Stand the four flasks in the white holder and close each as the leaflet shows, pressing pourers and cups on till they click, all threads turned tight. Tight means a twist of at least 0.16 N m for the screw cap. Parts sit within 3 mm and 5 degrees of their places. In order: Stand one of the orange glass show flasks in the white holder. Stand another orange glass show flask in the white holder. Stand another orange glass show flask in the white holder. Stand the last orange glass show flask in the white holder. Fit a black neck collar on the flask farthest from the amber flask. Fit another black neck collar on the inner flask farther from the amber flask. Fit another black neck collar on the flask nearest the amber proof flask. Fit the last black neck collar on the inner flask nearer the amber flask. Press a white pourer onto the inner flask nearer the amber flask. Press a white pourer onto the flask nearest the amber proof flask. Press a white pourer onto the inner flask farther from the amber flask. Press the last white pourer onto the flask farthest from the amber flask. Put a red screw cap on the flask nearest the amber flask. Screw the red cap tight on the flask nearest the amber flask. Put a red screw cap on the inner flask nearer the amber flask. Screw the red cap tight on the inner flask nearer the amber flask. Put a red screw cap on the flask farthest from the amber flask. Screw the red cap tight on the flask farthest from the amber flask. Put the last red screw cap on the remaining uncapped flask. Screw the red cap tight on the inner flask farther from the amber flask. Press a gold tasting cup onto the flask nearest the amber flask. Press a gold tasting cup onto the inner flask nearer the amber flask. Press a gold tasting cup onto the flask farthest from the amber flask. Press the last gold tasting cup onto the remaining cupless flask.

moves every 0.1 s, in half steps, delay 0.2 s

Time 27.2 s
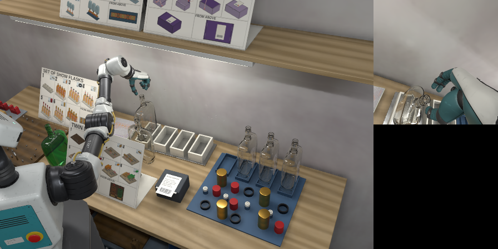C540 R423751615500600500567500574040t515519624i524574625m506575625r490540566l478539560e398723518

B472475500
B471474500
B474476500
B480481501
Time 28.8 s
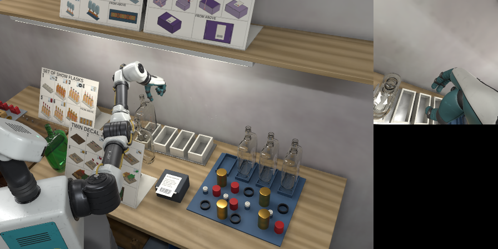C540 R442751601500600500567500574040t515519624i524574625m506575625r490540566l478539560e416723505

R519496488500498500500t500499500i500501500m500501500
R542496479500494500500
R572496466500490500500
R591496458500486500500
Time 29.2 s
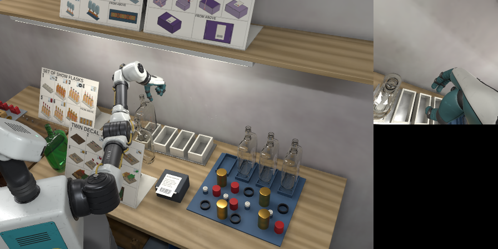C540 R443750601500600500566500575040t515519624i524574625m506575625r490540566l478539560e416724505

R602494450500484500500
R604494449500482500500
R604494446500482500500
R606494444500482500500
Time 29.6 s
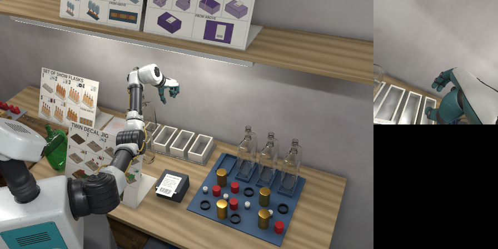C540 R460750594500600500560500580042t515518624i524575625m507576625r490540566l478539560e429734502

R603494444500484500500
R603494444500484500500
R601496443500482500500
R602494440500482500500
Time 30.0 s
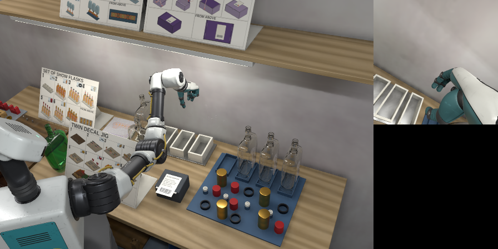C540 R482750584500600500549500587042t515518624i524575625m507576625r490540566l478539560e448739495

R600494438500484500500
R600494438500484500500
R598496438500484500500
R598496435500484500500
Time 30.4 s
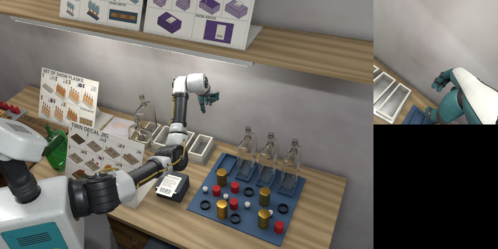C540 R503750572500600500538500592042t515518624i524575625m507576625r490540566l478539560e466738484

R595496432501484502500
R594494431501486502500
R590496429500486500500
R581498432500488500500
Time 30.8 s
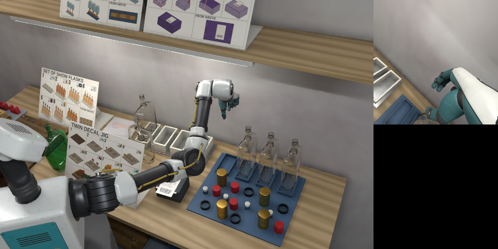C540 R523750560500600500527500596042t515518624i524575625m507576625r490540566l478539560e481732472

R560498444500492500500
R538498461500494500500
R516498478
R507498486
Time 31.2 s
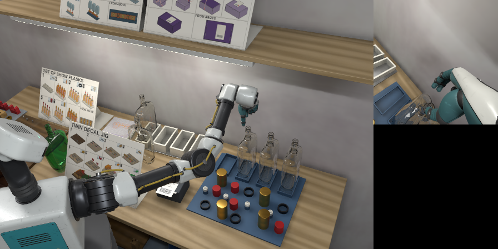C540 R541750547499600500519500598042t515518624i524575625m507576625r490540566l478539560e488724464

hold
hold
hold
hold
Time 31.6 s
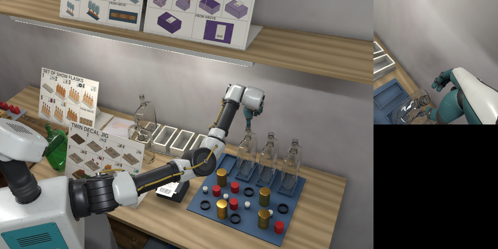C540 R543750545500600500518500598042t515518624i524575625m507576625r490540566l478539560e488723464

hold
R493496495
R492496494
hold
R493498495
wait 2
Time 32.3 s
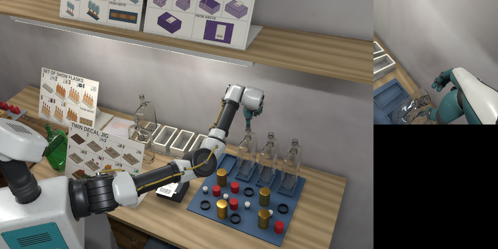C540 R543750545500600500518501598042t515518624i524575625m507576625r490540566l478539560e489723463

R496514495
R496532495
R496552495
R496556495
R495548494
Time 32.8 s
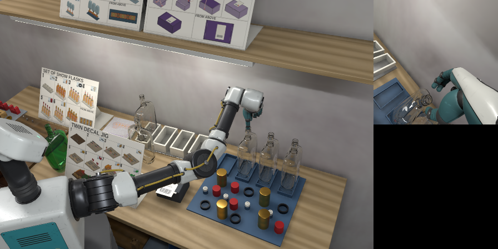C540 R543755545500600500518501598042t515518624i524575625m507576625r490540566l478539560e490725461

R495532494
R496516495
hold
hold
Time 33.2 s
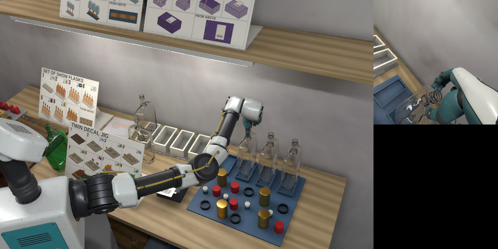C540 R543764545500600499518501598042t515518624i524575625m507576625r490540566l478539560e490727459

hold
hold
Rt500505500i500496500m500495500
hold
Rt500505500i500496500m500495500
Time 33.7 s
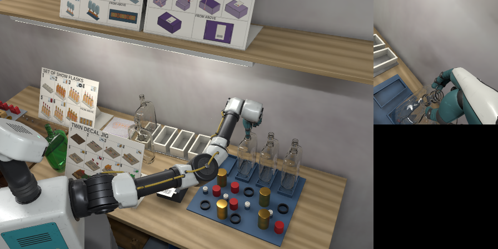C540 R543765545500600500518500598042t515519624i524575625m507576625r490540566l478539560e490727459

Rt500504500i500496500m500495500
Rt500504500i500496500m500495500
Rt500504500i500496500m500495500
Rt500504500i500496500m500495500
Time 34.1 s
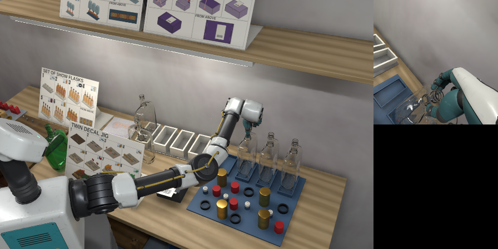C540 R543765545500600500518500598029t515525624i524570625m506569625r490540566l478539560e490727459

Rt500504500i500496500m500495500
Rt500504500i500496500m500495500
Rt500499500i500495500m500500499
Ri500498500
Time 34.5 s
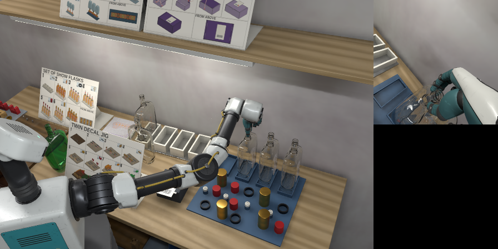C540 R543765545500600500518500598021t515528625i524565625m507564626r490540566l478539560e490727459

Rt501511497i499496499m499493498r500500499l501501499
Rt501520494i499492497m499489496r500500497l501500497
Rl501501497
Rt501520494i499491497m500490496r500500497
R495494494r500500497l501501498
R495492494l500500498
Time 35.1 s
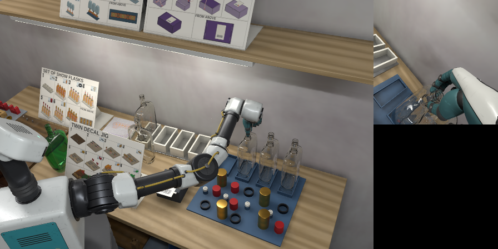C540 R543765545500600500518500598017t515530624i524562625m506562625r490540563l479539557e490727459

R493486495r500500497l500500498
R492480497
R487470501t502522492i498490496m499488494r500501497l500501498
R483462505t502524491i498488496m499486494l500501498
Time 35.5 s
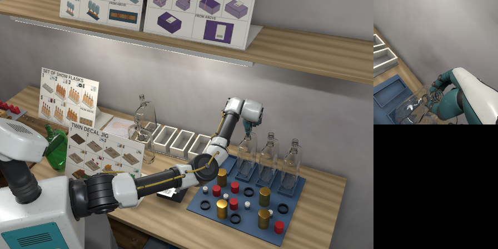C540 R543765545499600499518501598017t515530624i524563625m506562625r490540560l479540555e490727459

R474456510502498499500t503527489i498487495m499485493r500501498l500501498
R464450516r500501498l500501498
R455450524
R446454532500498500500t502526490r500501499
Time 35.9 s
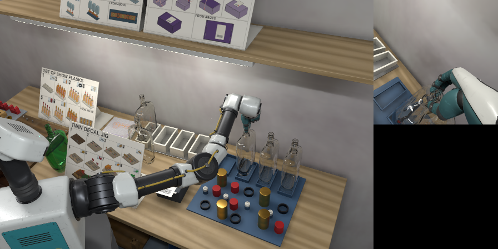C540 R541760547500600500517500598016t515531624i524562625m505562625r490541558l478541552e490727460

R435460541
R426462549
R417468554500498500500
R411474557
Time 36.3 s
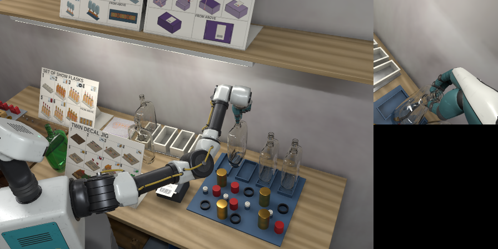C540 R531752554500600500516500599016t515531624i524562625m505562625r490542556l478542551e485728467

R407480558502498499500
R406484559502498499500
R404486558500498500500
R404488558500498500500
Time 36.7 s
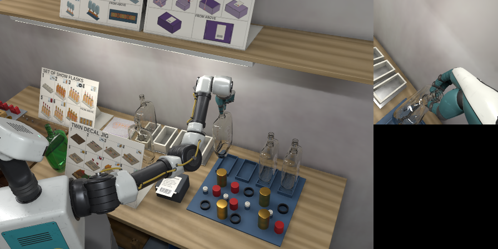C540 R514748567500600500515500599016t515531624i524562625m505562625r490542556l478542551e475731479

R403488556500498500500
R400490556
R402490555
R400490553
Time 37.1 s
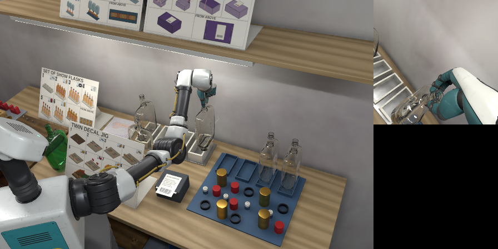C540 R495747579500600500514500599016t515531624i524562625m505562625r490542556l478542551e461732490

R400490550502498499500
R402490549
R406490545
R411490541
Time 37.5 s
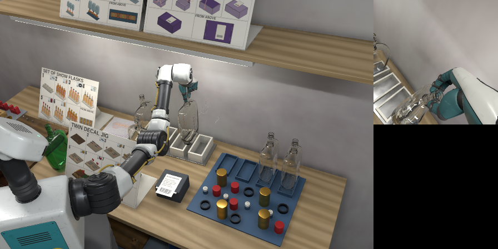C540 R476747591500600500513500599016t515531624i524562625m505562625r490542556l478542551e446730499

R418490534
R426492528
R438490523
R448492516
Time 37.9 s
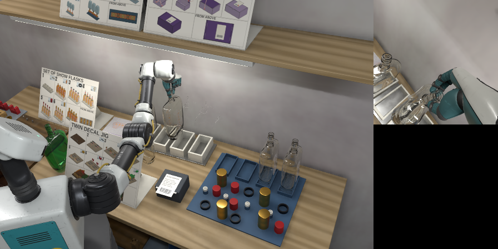C540 R458747600500600500513500599016t515531624i524562625m505562625r490542556l478542551e433724504

R461490510501498502500
R473492505
R482490500
R489490496
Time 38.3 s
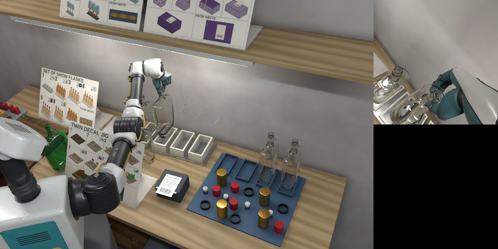C540 R448747605500600500512500599016t515531624i524562625m505562625r490542556l478542551e426718506

R493490495
hold
Rt501526490m500485493r499501500
hold
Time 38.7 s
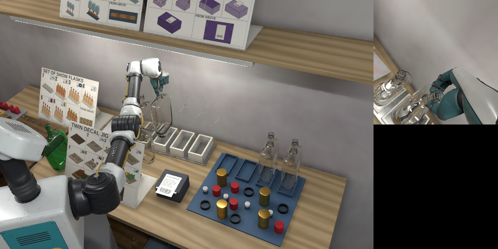C540 R445747606500600500512500599016t515531624i524562625m505562625r490542556l478542551e425716506

hold
hold
hold
R499490490
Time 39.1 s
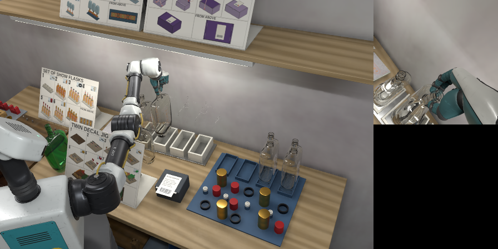C540 R445747606500600500512500599016t515531624i524562625m505562625r489543556l478542551e425716506

R501490489
hold
hold
R498490494
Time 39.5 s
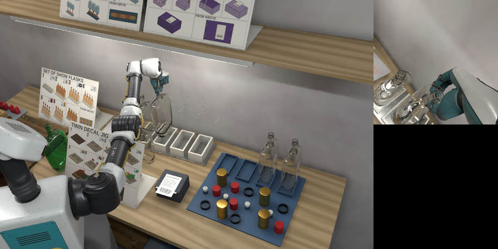C540 R445747606500600500512500599016t515531624i524562625m505562625r489543556l478542551e425717506

Ri497487495m500484492
R498494494
R498504491500502500500
R496514490
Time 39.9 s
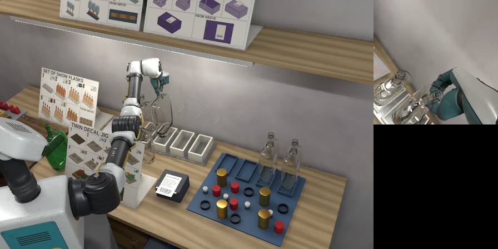C540 R446747606500600500512500599016t515531624i524562625m505562625r489543556l478542551e425717506

R498518491
R498522494
R498530494502502499500
R498538494
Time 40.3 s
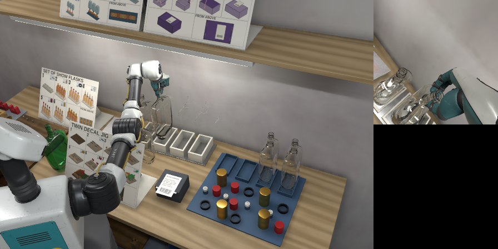C540 R446751605500600500513500599016t515531624i523562625m505562625r489543556l478542551e425721505

R498540494
R498534494
R498526494
R498514494
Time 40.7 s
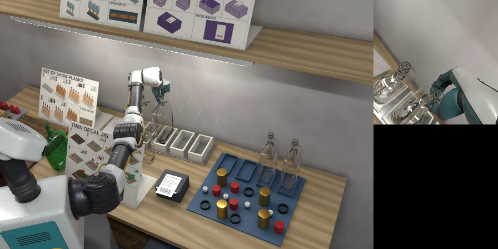C540 R446760605500600500514500599016t515531624i523562625m505562625r489543556l478542551e425727504

R498500494
hold
hold
hold
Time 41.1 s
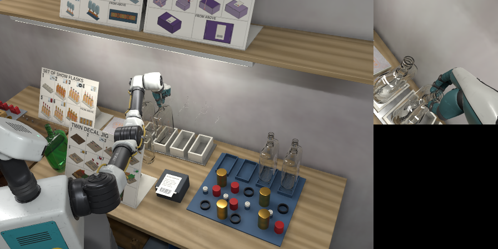C540 R446764605500600500514500599016t515531624i523562625m505562625r489543556l478542551e425728504

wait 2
R498496494t500516495i499492498m500490496
Rt500503499i500499499m500498499
Rt500498500i500502500m500502500
Rt500497500i500504500m500504500
Rt500492500i500508500m500508500r500499501l500499501
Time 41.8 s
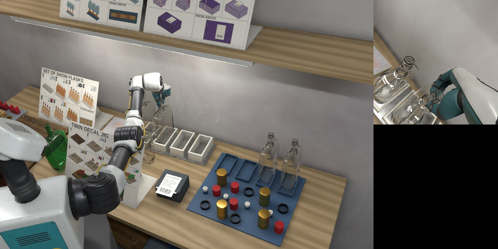C540 R445764605500600500514500599019t515529624i523563625m505563626r489543556l478542551e425728504

Rt500489500i500512500m500511500r500500503
Rt500492500i500507500m501508500r500499504l501498505
Rt500497500r501497505l501499504
Rr500498506
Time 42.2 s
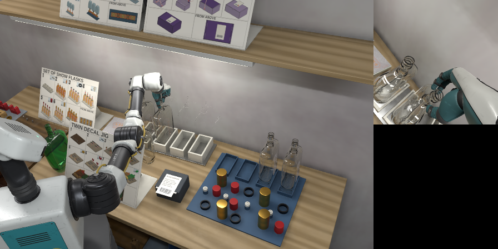C540 R446764605500600500514500599038t515520624i523574625m505573626r490542558l478541552e425728504

Rr500499505l501499503
hold
Rl501499503
Rr500500501
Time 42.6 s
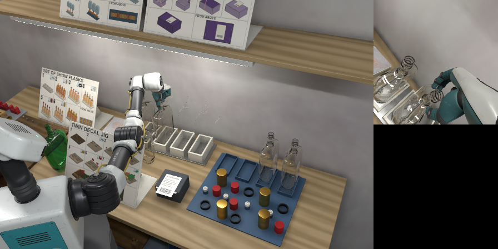C540 R446764605500600500514500599040t515519624i523574625m506575625r490540565l479539557e425728504

hold
Rl500501501
hold
hold
R499496496
R499496498
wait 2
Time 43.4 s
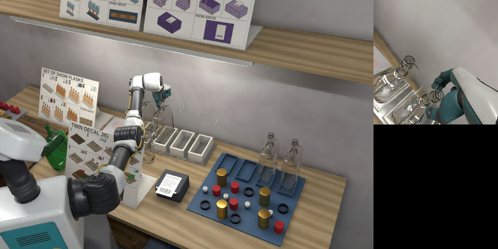C540 R446765605500600500514500599040t515519624i523574625m506575625r490540566l479539560e425728504

hold
R498480494
R498464494
R499444496
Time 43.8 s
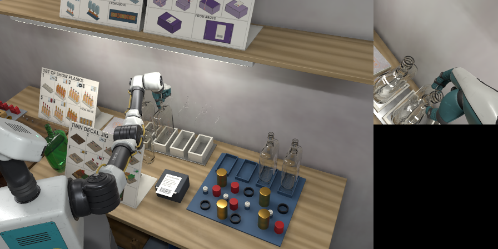C540 R446765605500600500514500599040t515519624i523574625m506575625r490540566l479539560e425727504

R499438496
R498442494
R498456494
R499472496
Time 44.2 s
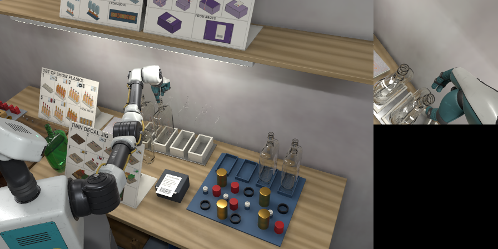C540 R446754606500600500514500599040t515519624i523574625m506575625r490540566l479539560e425723505

hold
hold
hold
B498498500
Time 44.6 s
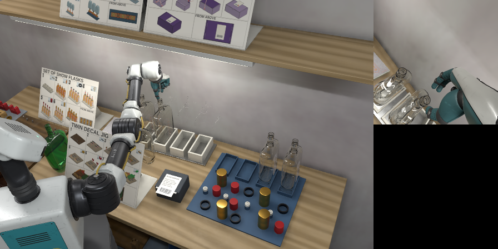C540 R446751605500600500514500599040t515519624i523574625m506575625r490540566l479539560e425720505

B493492500
R499496493 B487483501
B482476502
B479472502
B478471501
